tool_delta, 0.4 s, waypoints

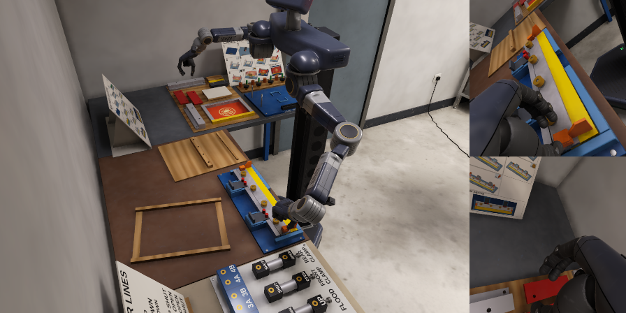R -268 768 1791, 0 100 0, -96 0 28, 35, tips 15 22 124, 24 72 125, 6 72 125, -10 40 66, -22 39 59. L 176 929 844, -4 99 10, 41 10 -91, 24, tips 15 -27 125, 23 -66 126, 6 -66 126, -10 -41 62, -22 -40 55. Base. Camera 1014, -1 60 80, 100 1 0

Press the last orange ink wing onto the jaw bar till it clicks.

R500500500500500500499t500500500i501500500m500500500r500500499l500500500 L500499486500500500500t500500500i500501500m500500500r500500504l500500502 B500500500
